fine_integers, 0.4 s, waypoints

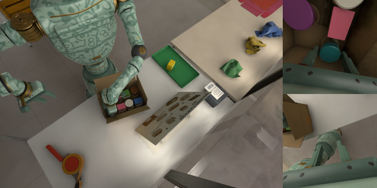R 358 -317 1042, 1 26 -97, -1 -97 -26, 40. L 487 -77 830, -2 -15 -99, 99 -15 1, 62. Base. Camera 811 -87 1765, -32 23 -92, 50 86 5
35773,-31733,104160,-28782,166,-56,3989,48735,-7716,82957,23064,19728,-1674,6211,0,0,0

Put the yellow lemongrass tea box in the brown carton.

35774,-31730,104163,-28782,165,-57,3989,48686,-7694,84380,23045,19718,-1650,6211,2,4,1
